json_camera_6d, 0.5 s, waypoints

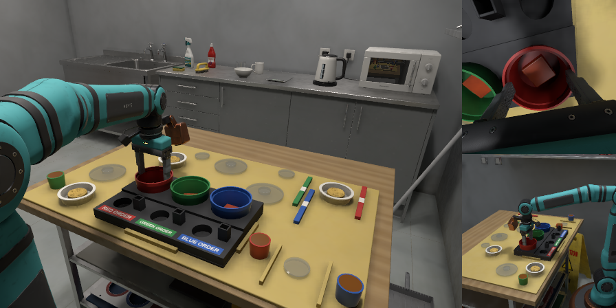R -231 58 933, -3 91 41, -89 -21 40, 85. Camera 527, 2 -91 -41
{"arm": {"position": [-0.231, 0.058, 0.933], "rotation": [-0.451, 0.355, -0.819, -0.892, -0.207, 0.402], "gripper": 0.085}}

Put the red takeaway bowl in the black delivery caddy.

{"arm": {"position": [-0.232, 0.058, 0.934], "rotation": [-0.451, 0.356, -0.818, -0.892, -0.207, 0.402], "gripper": 0.075}}
